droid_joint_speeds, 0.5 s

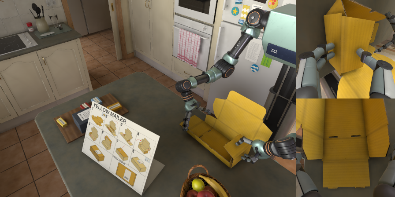R joints 21 9 73 46 -96 -1, 524 -166 49, -2 61 -79, 100 4 0, 126, tips 0 -102 125, 12 102 129, -12 101 129. L joints 16 4 84 46 -96 98, 511 110 78, 3 -66 -75, 2 -75 66, 51, tips 0 34 145, 12 -34 147, -12 -34 147. Torso joints 878. Base. Camera 1219 407 942, -41 -66 -63, -83 56 -4

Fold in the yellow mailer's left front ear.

[0.00, -0.01, 0.00, -0.01, 0.00, 0.00, 0.00, 0.000, 0.017, 0.017, 0.000, -0.019, 0.013, 0.000, -0.022, 0.014, 0.00, 0.00, 0.00, 0.00, 0.00, 0.00, 0.62, 0.000, 0.000, 0.000, 0.000, 0.000, 0.000, 0.000, 0.000, 0.000, 0.000, 0.000, 0.000, 0.000]
